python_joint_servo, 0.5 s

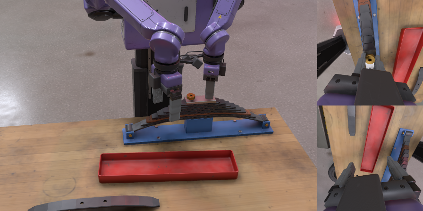R joints 131 9 37 75 -12 -81 132, 579 -106 263, 0 0 -100, -96 -27 0, 94. L joints 150 4 30 125 -22 -40 131, 376 93 169, 0 0 -100, 93 -37 0, 27. Torso joints 766. Base. Camera 1518 -311 894, -82 16 -55, 19 98 0
right.servo_j([2.280, 0.155, 0.637, 1.308, -0.202, -1.419, 2.306])
right.gripper.move(0.094)
left.servo_j([2.623, 0.062, 0.526, 2.185, -0.376, -0.692, 2.291])
left.gripper.move(0.027)
torso.move(0.766)
base.move(0.000, 0.000, 0.000)

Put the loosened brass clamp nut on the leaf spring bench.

right.servo_j([2.281, 0.157, 0.637, 1.310, -0.203, -1.417, 2.305])
left.servo_j([2.652, 0.038, 0.515, 2.184, -0.306, -0.689, 2.386])
left.gripper.move(0.000)
